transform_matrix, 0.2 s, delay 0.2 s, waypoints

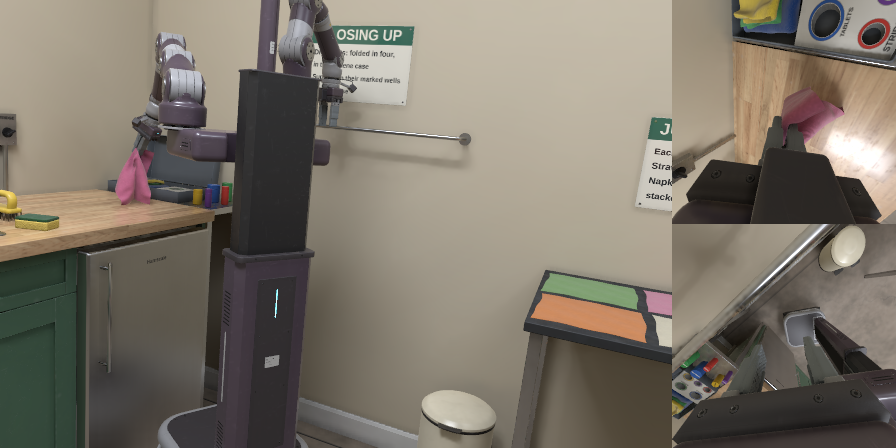R 171 -390 1273, 0 0 -100, -100 -1 0, 54. L 653 132 1105, 41 22 -89, -78 -42 -46, 9. Base. Camera -1449 762 1270, 78 -59 -18, -59 -80 9
right matrix: 0.007 -1.000 -0.002 0.171 -1.000 -0.007 0.000 -0.390 0.000 0.002 -1.000 1.273; gripper: 0.054
left matrix: 0.473 -0.782 0.407 0.653 -0.881 -0.417 0.223 0.132 -0.005 -0.464 -0.886 1.105; gripper: 0.009
base: 0.000 0.000 0.000

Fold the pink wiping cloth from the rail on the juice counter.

right matrix: 0.007 -1.000 -0.002 0.171 -1.000 -0.007 0.000 -0.390 0.000 0.002 -1.000 1.272
left matrix: 0.476 -0.779 0.408 0.652 -0.880 -0.421 0.222 0.136 -0.002 -0.464 -0.886 1.105; gripper: 0.004
base: 0.000 0.000 -0.003
